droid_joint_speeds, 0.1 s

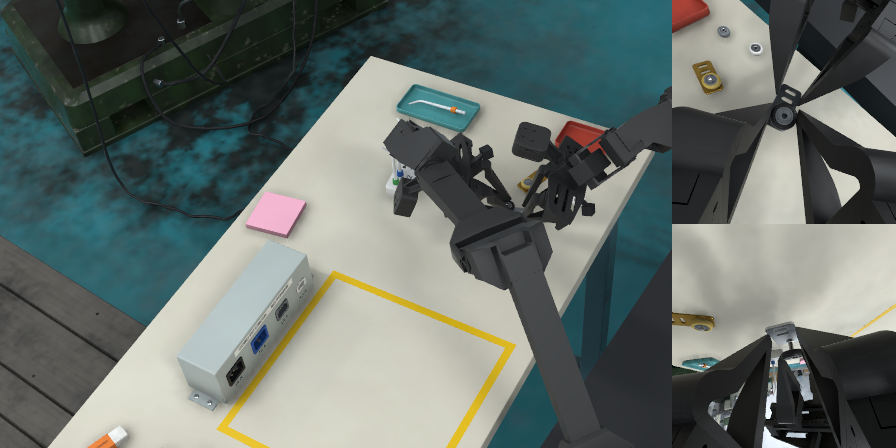R joints 70 49 49 -35 60 62, 375 99 63, 60 20 -77, -33 94 -1, 24. L joints 31 44 59 38 98 64, 406 115 72, -58 -36 -73, -56 83 3, 24. Camera -187 1077 1352, 46 -47 -75, -80 -59 -13

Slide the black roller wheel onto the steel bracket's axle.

[0.00, 0.00, 0.00, 0.00, 0.00, 0.00, 0.79, 0.00, 0.00, 0.00, 0.00, 0.00, 0.00, 0.79]
